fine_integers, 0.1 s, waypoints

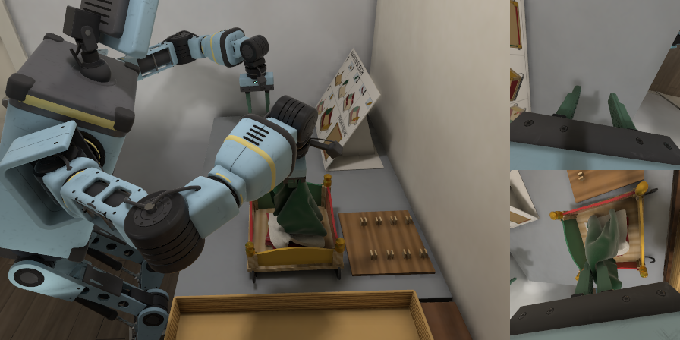R 539 -274 987, 7 34 -94, -20 -92 -34, 8. L 565 236 922, 0 0 -100, -98 22 0, 50. Base. Camera 351 -964 1527, 12 81 -58, 98 -20 -7
53949,-27409,98657,-27770,3032,-454,793,56539,23562,92151,19567,-24506,26,4955,0,0,0

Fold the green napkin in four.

54026,-27034,98109,-27767,3034,-455,462,56471,23533,92155,19554,-24525,-11,4955,19,-3,1
